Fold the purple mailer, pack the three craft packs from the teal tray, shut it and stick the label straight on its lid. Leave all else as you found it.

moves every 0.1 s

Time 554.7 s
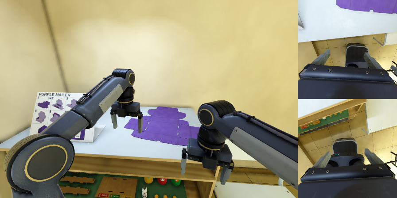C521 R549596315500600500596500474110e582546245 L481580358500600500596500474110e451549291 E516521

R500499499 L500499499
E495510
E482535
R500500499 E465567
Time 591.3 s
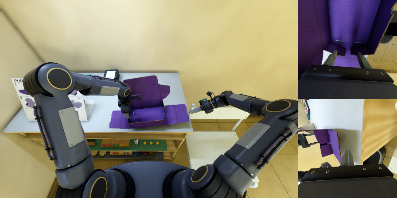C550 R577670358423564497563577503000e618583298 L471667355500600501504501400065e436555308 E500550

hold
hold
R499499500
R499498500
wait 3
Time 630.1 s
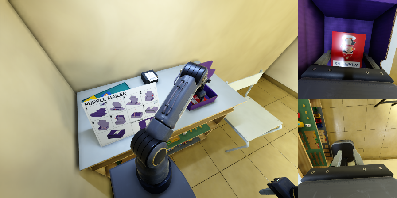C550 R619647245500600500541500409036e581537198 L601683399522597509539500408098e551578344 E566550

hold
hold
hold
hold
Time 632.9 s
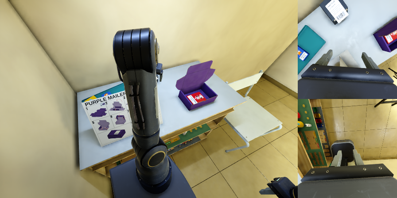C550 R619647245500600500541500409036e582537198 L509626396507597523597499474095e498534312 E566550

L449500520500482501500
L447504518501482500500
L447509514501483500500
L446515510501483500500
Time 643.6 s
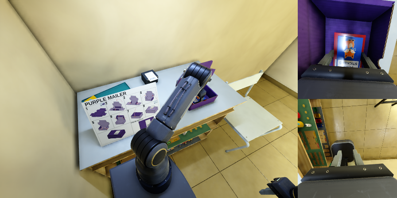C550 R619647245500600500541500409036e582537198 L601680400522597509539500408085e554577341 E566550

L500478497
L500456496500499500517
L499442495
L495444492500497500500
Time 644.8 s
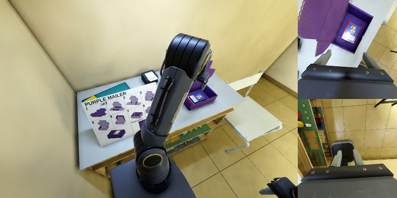C550 R619647245500600500541500409036e582537198 L578631385518597517570500428102e529540316 E566550

L445485498500484501500
L443488500500485501500
L443490502499485501500
L443491503499485500500
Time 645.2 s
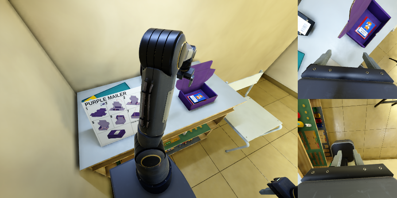C550 R619647245500600500541500409036e582537198 L553625385513597520586500448102e513535312 E566550

L444493505500485500500
L445495507500485501500
L445496509500486501500
L444498511500487501500
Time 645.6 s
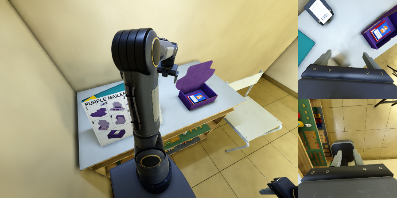C550 R619647245500600500541500409036e582537198 L532623388509597522594500465102e499534310 E566550

L445500513500488500500
L446501515500488500500
L446501515500487500500
L447502514501488501500
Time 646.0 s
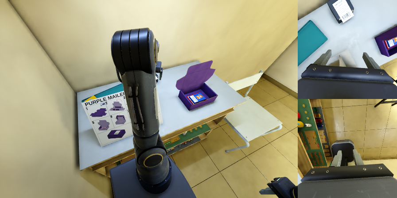C550 R619647245500600500541500409036e582537198 L507624395504597523599499485102e498534310 E566550

L445503514501487501500
L445505512500487500500
L445509508500487500500
L444513505500487500500
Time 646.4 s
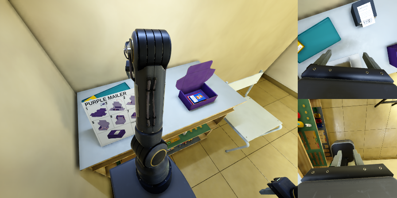C550 R619647245500600500541500409036e582537198 L486627400500597523600500502102e506537318 E566550

L447516501501487501500
L447519497501487501500
L448521495500487500500e502517528
L448521494500487500500e499520530
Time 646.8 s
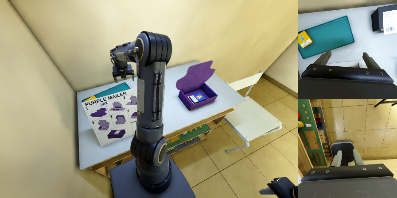C550 R619647245500600500541500409036e582537198 L464635400495597523598500521102e508543329 E566550

L450522493500487501500
L449523492500487501500
L449523492501487500500
L448523492501487500500
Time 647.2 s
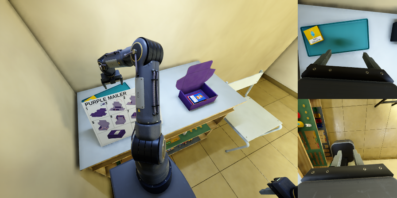C550 R619647245500600500541500409036e582537198 L441646397490597522591500541102e503552341 E566550

L448522492501487500500
L449522492500487500500
L450523493500487500500
L450523493500487501500
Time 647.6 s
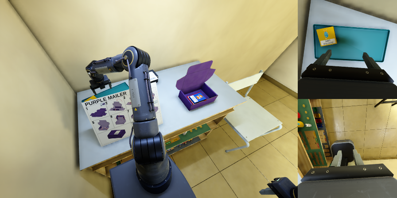C550 R619647245500600500541500409036e582537198 L419656394487597519582500557102e492565350 E566550

L449523492501486501500e470536516
L449522492501486501500e468538513
L449523493501487500500
L452522493500488500500
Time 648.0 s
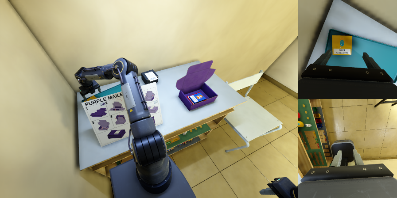C550 R619646245500600500541500409036e582537198 L398666391483597516569500572102e478580355 E566550

L471513495500493500500
hold
L500498499501500501500
hold
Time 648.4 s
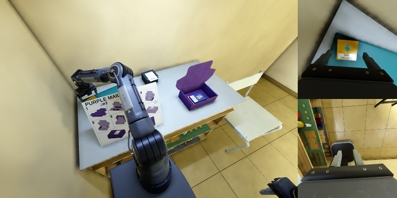C550 R619647245500600500541500409036e582537198 L393668390482597516566500575102e473586355 E566550

hold
L499516500
L499532501
L500536500
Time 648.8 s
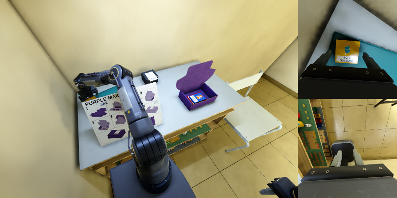C550 R619647245500600500541500409036e582537198 L393675391482597516566500575102e472590356 E566550

L500527499500500500496
L500514498
L500504498
hold
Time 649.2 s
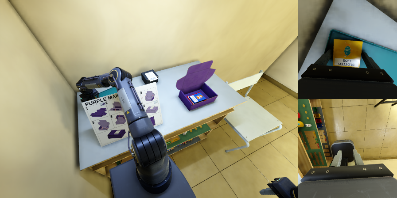C550 R619647245500600500541500409036e582537198 L393682391482597516566500575098e470594357 E566550

L499500499500500500496
L499500499500500500496
L500500499500500500496
L500500499500500501496
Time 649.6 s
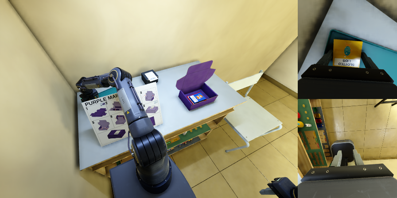C550 R619647245500600500541500409036e582537198 L393682391482597516566500575090e470594357 E566550

L500500498500500501496
L499500498500500500496
L499500498500500500496
L499500498500500500496
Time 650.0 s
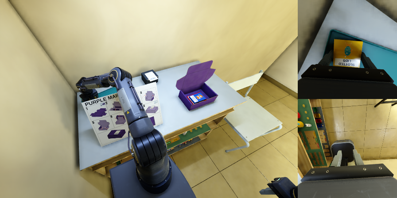C550 R619647245500600500541500409036e582537198 L393682391482597516566500575084e470593357 E566550

L502488499500501500496
L507467500e512481500
L519454502500504500496
L535460504500508500505
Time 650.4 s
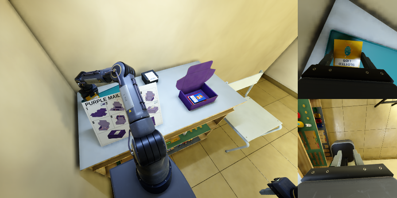C550 R619647245500600500541500409036e582537198 L399670391483597517569500572083e475586356 E566550

L545468506500511500500
L550473506499512500500
L552474506499513500500
L551474506500513500500
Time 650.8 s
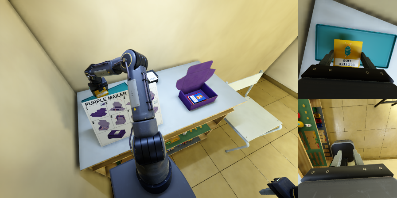C550 R619647245500600500541500409036e582537198 L419658394485597519581501559083e490569353 E566550

L550473506500513499500e531469483
L552473506500513499500
L552474506500512500500
L551473505500512500500
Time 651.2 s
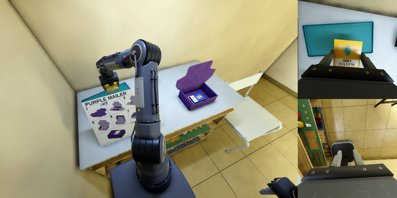C550 R619647245500600500541500409036e582537198 L441647397489597522590501543083e502556344 E566550

L550474505499512499500
L550474506499512499500
L550474506500513500500
L551473505500513500500e511481473
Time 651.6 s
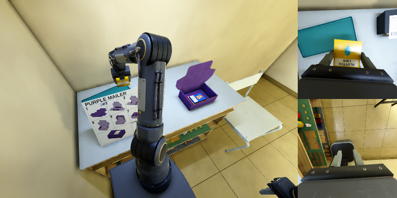C550 R619647245500600500541500409036e582537198 L463636400493597523597501525083e508545332 E566550

L550474504500512499500e508484476
L551474505500512499500
L551474505500512500500
L551474505500513500500
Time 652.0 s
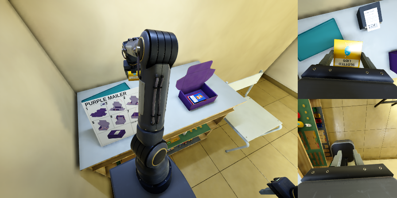C550 R619647245500600500541500409036e582537198 L481627402497597524599500510083e511539322 E566550

L552475503500514500500
L553478500500514499500
L554483496500515499500
L555487492500517500500
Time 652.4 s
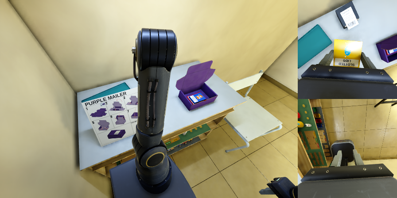C550 R619647245500600500541500409036e582537198 L507618403503597524599500486083e509536315 E566550

L555491487500518500500e499496489
L554495484500518499500
L555498482500519499500
L555500481500519500500
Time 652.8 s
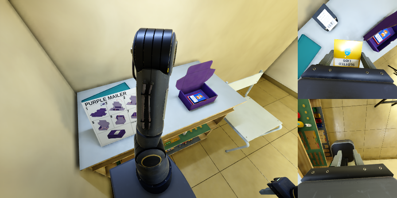C550 R619647245500600500541500409036e582537198 L531616397510597522591500460083e509534312 E566550

L554503480500518500500
L554506480500517499500
L554511480500516499500
L551515481500514500500
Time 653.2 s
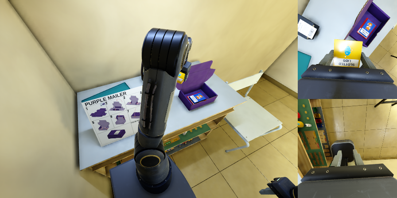C550 R619647245500600500541500409036e582537198 L551619390514597519581500441083e514534311 E566550

L549519482500513500500
L548522484500512499500
L546525488500512499500
L546529494500512499500e540516510
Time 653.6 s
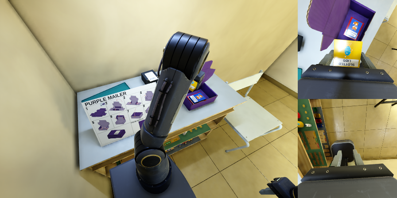C550 R619647245500600500541500409036e582537198 L574630384518597516566500425083e527538313 E566550

L543533503500512500500e541522515
L539536510500512500500e537527522
L535538517500512499500e532532527
L532539522500512499500
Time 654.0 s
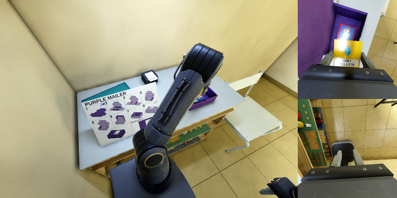C550 R619647245500600501541501409036e582537198 L591646389520597512552499415083e543549321 E566550

L530539525501512499500
L530538525501511499500
L523530519501509499500
L510514509
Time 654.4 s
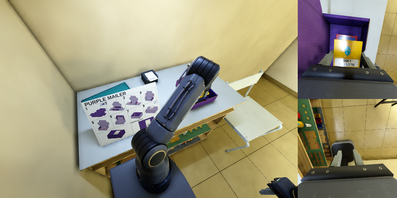C550 R619647245500600500541500409036e581537197 L602661397522597509539499408083e553565333 E566550

hold
hold
hold
L500499500
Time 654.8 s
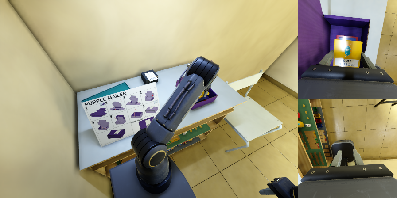C550 R619647245500600500541500409036e581537198 L602661398522597509539500408083e553566333 E566550

L500501500
L498513502
L497526504
L497533503
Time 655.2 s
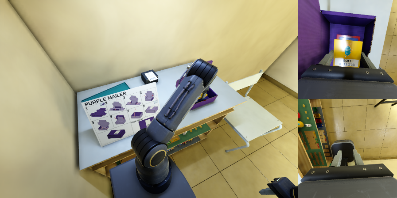C550 R619647245500600500541500409036e581537198 L602667399522597509539500408083e554569336 E566550

L499529501
L499522499
L500514499500500500511
L499506499
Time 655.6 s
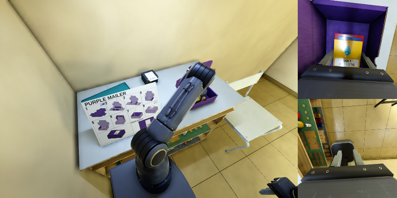C550 R619647245500600500541500409036e581537198 L602677399522597509539500408083e555575338 E566550

hold
hold
hold
hold
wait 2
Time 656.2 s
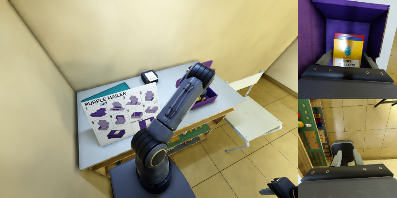C550 R619647245500600500541500409036e581537198 L601677399522597509539500408094e555575339 E566550

L500477498
L500455496500501500496e496477487
L500446489500502500500
L500452480500504502500
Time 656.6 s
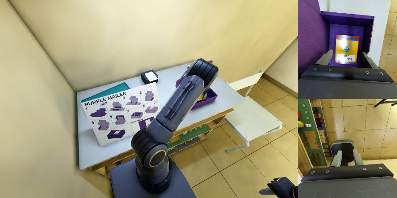C550 R619647245500600500541500409036e581537198 L601666398522597509538500408094e553567334 E566550

L501460468500506503496
L501469457499509504500
L501474451499511505496
L500476450500511505500
